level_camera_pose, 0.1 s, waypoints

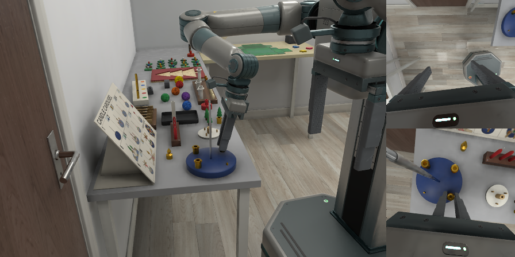R 72 492 928, -24 97 -2, -8 0 100, 23. L 243 280 518, 0 100 0, -22 0 97, 128. Base. Camera 541, -2 42 91, 100 4 0
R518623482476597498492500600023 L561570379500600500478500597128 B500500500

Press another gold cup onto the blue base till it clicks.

R518627482476597498492500600000 L561570380 B501500500
